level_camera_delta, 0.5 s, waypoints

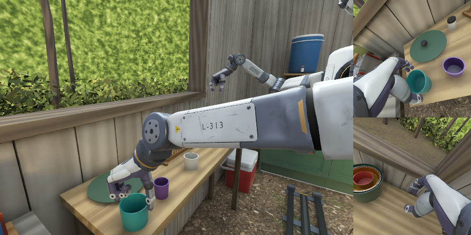R 259 76 1094, -15 97 -21, -82 -1 57, 38, tips 15 21 125, 24 73 126, 6 73 125, -10 41 66, -21 39 60. L -107 295 356, 1 100 0, 91 -1 -41, 77, tips 15 -1 124, 24 -93 125, 6 -93 126, -10 -40 66, -21 -39 60. Base. Camera 362, 0 24 97, 100 0 0

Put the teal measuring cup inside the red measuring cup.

R500500500t500500500i500500500m500500501l500500500 L500509501500500501475t500491500i500508500m500508500r500500500l500500500
